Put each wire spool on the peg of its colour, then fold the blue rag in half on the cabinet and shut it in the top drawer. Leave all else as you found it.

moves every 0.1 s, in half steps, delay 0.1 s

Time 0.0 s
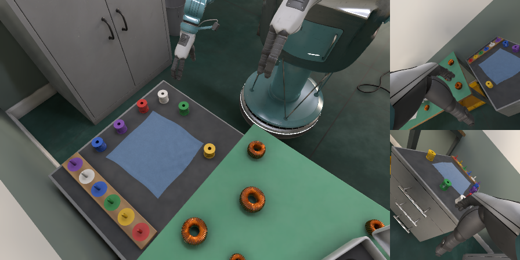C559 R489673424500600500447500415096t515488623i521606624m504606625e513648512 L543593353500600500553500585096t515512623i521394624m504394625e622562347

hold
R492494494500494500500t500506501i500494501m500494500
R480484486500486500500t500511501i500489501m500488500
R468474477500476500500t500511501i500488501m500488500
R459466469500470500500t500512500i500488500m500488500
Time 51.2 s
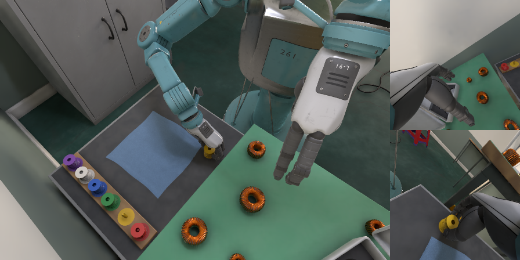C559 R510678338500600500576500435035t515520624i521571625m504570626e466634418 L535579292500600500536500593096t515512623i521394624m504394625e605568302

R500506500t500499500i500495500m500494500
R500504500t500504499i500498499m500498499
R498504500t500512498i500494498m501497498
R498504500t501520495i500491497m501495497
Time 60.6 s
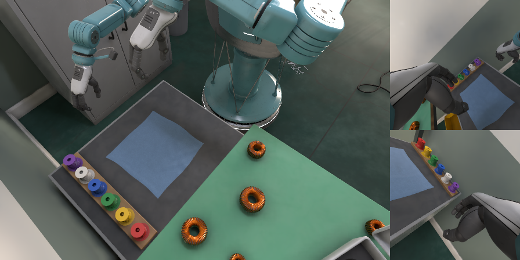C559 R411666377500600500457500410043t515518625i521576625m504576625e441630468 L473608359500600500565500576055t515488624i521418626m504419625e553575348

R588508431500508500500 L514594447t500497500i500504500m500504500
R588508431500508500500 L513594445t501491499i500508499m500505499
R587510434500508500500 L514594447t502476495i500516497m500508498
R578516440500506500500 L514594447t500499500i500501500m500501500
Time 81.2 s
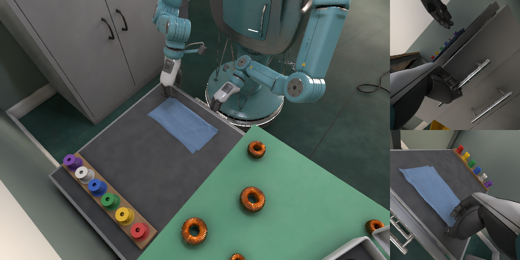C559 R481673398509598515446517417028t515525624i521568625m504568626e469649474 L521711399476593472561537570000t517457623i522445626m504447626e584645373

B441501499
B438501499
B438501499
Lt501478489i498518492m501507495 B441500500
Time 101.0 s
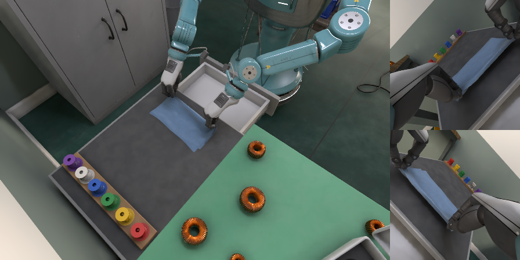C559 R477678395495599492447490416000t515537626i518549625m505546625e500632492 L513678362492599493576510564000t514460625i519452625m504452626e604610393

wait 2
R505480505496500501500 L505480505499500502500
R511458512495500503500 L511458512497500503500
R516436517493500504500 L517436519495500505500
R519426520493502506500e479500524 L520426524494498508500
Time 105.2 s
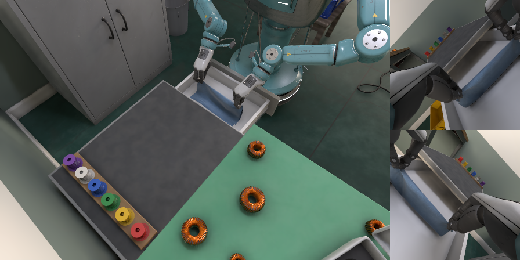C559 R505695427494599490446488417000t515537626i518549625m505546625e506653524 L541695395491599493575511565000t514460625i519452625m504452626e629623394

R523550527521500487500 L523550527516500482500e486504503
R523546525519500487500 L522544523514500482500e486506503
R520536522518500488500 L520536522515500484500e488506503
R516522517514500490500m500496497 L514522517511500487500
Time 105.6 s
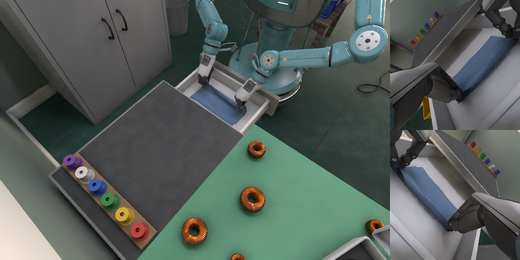C559 R511706433503600505446506416000t515537626i518549625m505546625e509654524 L547706402505600504575494565000t514460625i519452625m504452626e627625395

R508508508t502514495i503495498m500502499 L509510510t502490496i502504498m500500498
Rt501499498i503508501m499514501 L503502503501500498500t501504499i502491501m499488500
R500498500t500489499i502518501m500520501 L500496500t501514500i502481501m500485500
R500496500t500488499i501521500m500517500 Lt501516500i501482501m500482500
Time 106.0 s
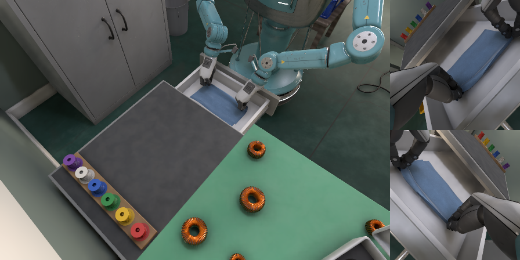C559 R513709436507599512446514417000t515537625i520549625m504550625e509654523 L549709404510599509575486565000t514460624i521451625m504449625e626625395

Ri501513498m500511500 Li500487500
Ri501507499 Lt500505500m500494500
Rt500499500i500502500
hold
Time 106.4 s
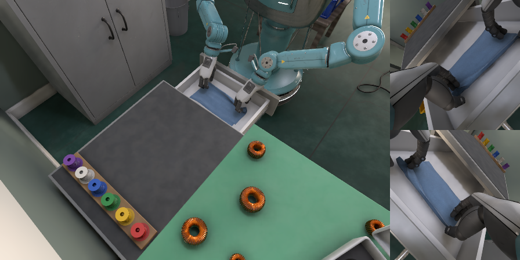C559 R513708436507599511446514417027t515525624i521567625m504568625e509654523 L549708404510599509575486565028t515475624i521432625m504432625e626625395

R500496498 L500496500
R498478499 L500476498
R495456497 L498454499t500497500i500502500m500503500
R489430498 L499432504494504508500t500495500i500504500m500505500
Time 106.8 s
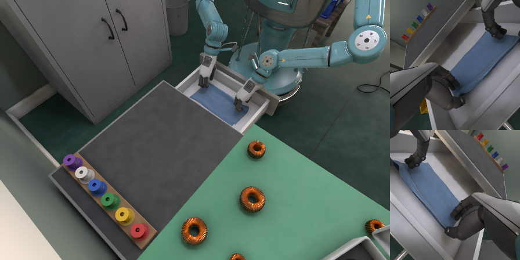C559 R513705436507599511446514417028t515525624i521568625m504568625e509654523 L549705404510599509575486565028t515475624i521432625m504432625e626624394

R484414502e471484493 L500420510488508517500t500495500i500504500m500505500e531472484
R474404512e462480497 L504420516481512525500t500495500i500505500m500505500
R462404524e458478504 L506428523480514528500t500496500i500505500m500505500
R449418537e456478521 L512444534478514530500t500496500i500505500m500505500
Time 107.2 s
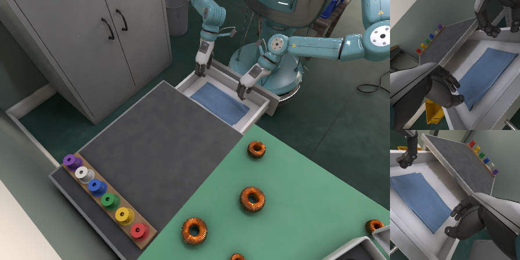C559 R508687437507599511446513417028t515525624i521568625m504568625e503651522 L549689406497600498580503560017t515469624i521437625m504438625e632619392

R438434550 L522462546478514530500t500496500i500505500m500505500
R434448557 L532484562481514531500t500496500i500505500m500505500
R437456554 L537500575481514533500t500496500i500505500m500505500
R452468540 L543510582481514533500t500496500i500505500m500506500e546544538
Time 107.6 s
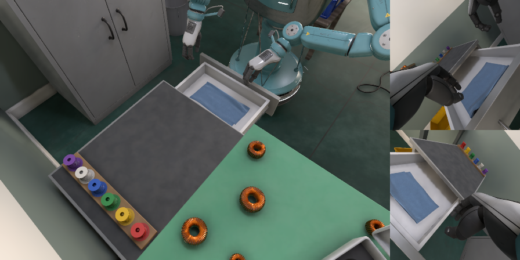C559 R496673448507599511446513417028t515525624i521568625m504568625e494646530 L553682416474595485581530550006t515464624i521443625m504444626e642621394

R469480526 L543516584481514533500t500495500i500505500e539544540
R485490514 L538526579483514533500t500495500i500504500
L529540569483512533500t500495500
L513562544485508530500t500496499i500504499m500502499
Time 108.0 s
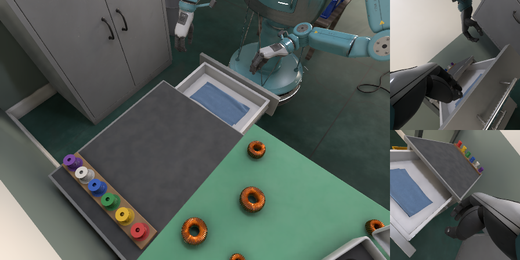C559 R490669453507599511446514417028t515525624i521568625m504568625e489643535 L560685432451584477575555537000t516460625i521448626m504449626e651631403

L497576523488506526500t501491496i499508497m500504498e476550539
L489566507490502519500t500492497m500503499e470538528
L492546500495500512500t500497499i499504499m500501500
L496524499498500507500
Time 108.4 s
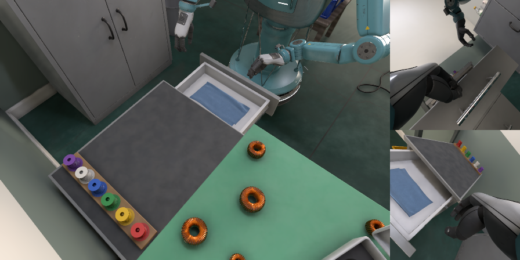C559 R490669452507599511446514417028t515525624i521568625m504568625e489643535 L559698436436572472566570529000t515458624i521449626m504451625e648641411

Li500503499
Lt501497499m500500499
Lt501497499i500502499m500499500
Lm500499500
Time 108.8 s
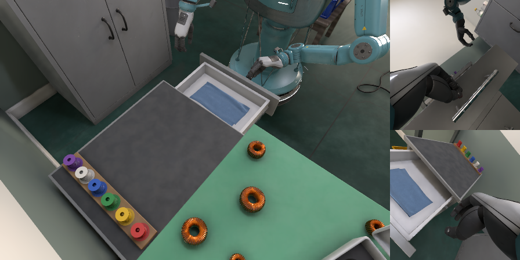C559 R490669452507599511446514417028t515525624i521568625m504568625e489643535 L559700436435570471564571529000t515460625i521451625m504451625e646643413

Lm501500500
Lm500501500
hold
Lt500496498i500499500
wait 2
L497500497i501499500
L486500483
L471500466
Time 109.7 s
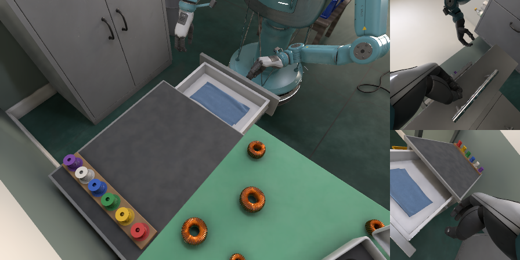C559 R490669452507599511446514417028t515525624i521568625m504568625e489643535 L559700436435571471564571529000t514461624i521452625m504451625e646643413

L455500449i500499500
L440500430e468486477
L431500418e458484473
L431500418e457486475
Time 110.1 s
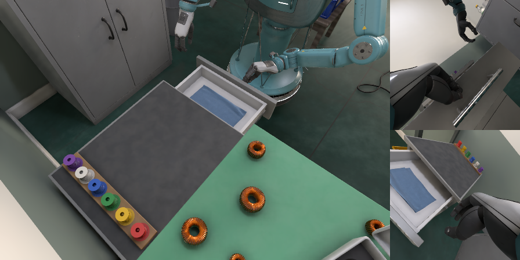C559 R490669453507599511446514417028t515525624i521568625m504568625e489643535 L550700427435570472564571529000t514461624i521452625m504454623e642641410

L431500420e458488481
L431500420e455488484
L431498420e454488487
L431498420e450488489
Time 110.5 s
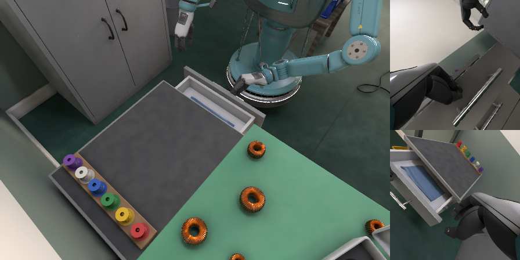C559 R490669452507599511446514417028t515525624i521568625m504568625e489643535 L536700411435570472564571529000t514461624i521452625m504453624e633638405

L434500421e447490494
L436500425e446492497
L448498440
L462498456
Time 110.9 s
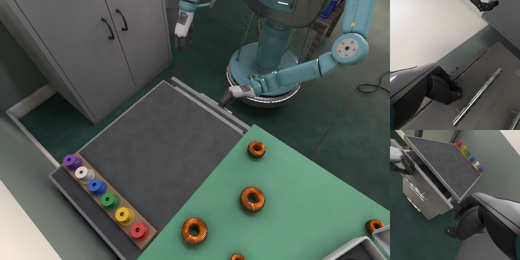C559 R490669453507599511446514417028t515525624i521568625m504568625e489643535 L523700395435570472564571529000t514461624i521452625m504453624e623637404

L472500470
L477500475
L482500478
L486500485
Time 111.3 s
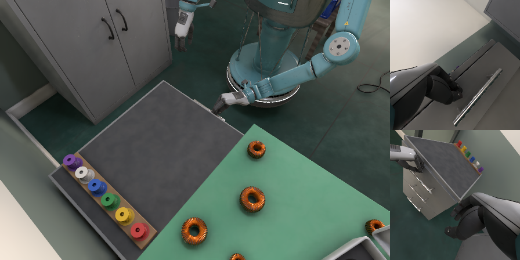C559 R490669452507599511446514417028t515525624i521568625m504568625e489643535 L516700387435570471564571529000t514461624i521452625m504452625e617636405

L492500492i501498500
L494500493
hold
Li500498500
L499500496t500496499m500495502
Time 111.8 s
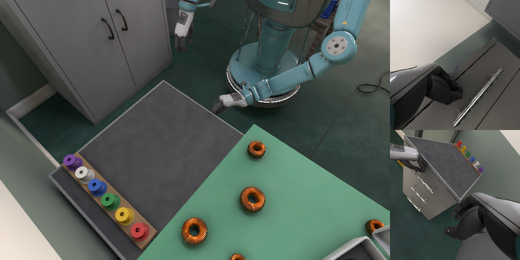C559 R490669453507599511446514417028t515525624i521568625m504568625e489643535 L515700386435570471564571529000t514461624i522452625m504455623e615636405

L512498507t500501499i501493501m500491502
L528494522t500510500i501484502m500486502
L554486536t500516500i502480501m500480501e555490482
L576478541i499487499e575482478
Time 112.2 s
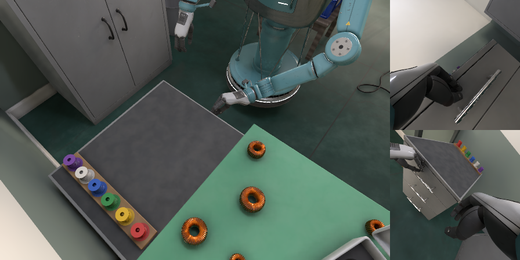C559 R490669452507599511446514417028t515525624i521568625m504568625e489643535 L519699389435570471564571529007t514466624i522444627m504444625e618636404

L584472541t500508500i499489499m500490500e581480478
L581474538e577480485
L562480528t501500500i500497500
L539486517
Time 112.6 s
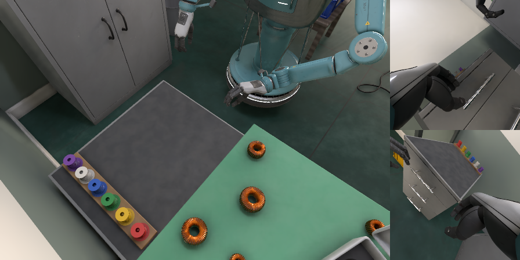C559 R490669452507599511446514417028t515525624i521568625m504568625e489643535 L536693397435571471564571529032t514477624i522430626m504431625e634632400

L518494508
hold
Lt500499500
hold
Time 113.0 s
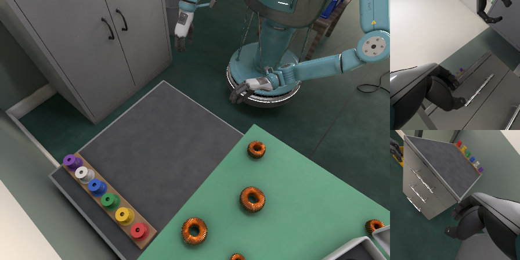C559 R490669452507599511446514417028t515525624i521568625m504568625e489643535 L539692399435571471564571529031t515477624i522430626m504431625e639631400

hold
hold
hold
hold
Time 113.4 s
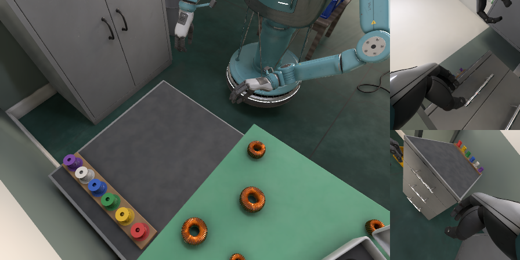C559 R490669452507599511446514417028t515525624i521568625m504568625e489643535 L539692399435571471564571529030t515476624i522430626m504431625e639631400

hold
hold
hold
hold
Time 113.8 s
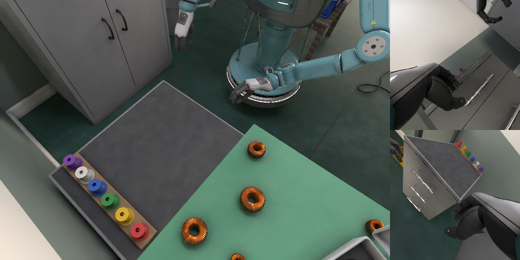C559 R490669452507599511446514417028t515525624i521568625m504568625e489643535 L539692399435571471564571529030t515476624i522430626m504431625e639631400

done
